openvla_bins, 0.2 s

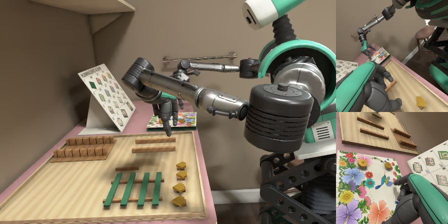R 24 -8 1330, 8 96 26, -74 24 -64, 72, tips 15 -12 123, 16 106 124, 6 43 75, -10 40 67, -22 39 60. L 11 43 818, 18 90 40, -31 44 -84, 27, tips 15 -18 124, 15 -76 125, 6 -43 74, -10 -40 66, -22 -39 60. Base. Camera 385, -7 -96 -26

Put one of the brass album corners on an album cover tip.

128 128 128 128 128 128 190 128 128 128 128 128 128 128 128 128 128 128 128 128 128 128 132 155 104 122 144 141 72 128 128 128 128 128 128 128 128 128 128 128 128 128 128 128 128 128 128
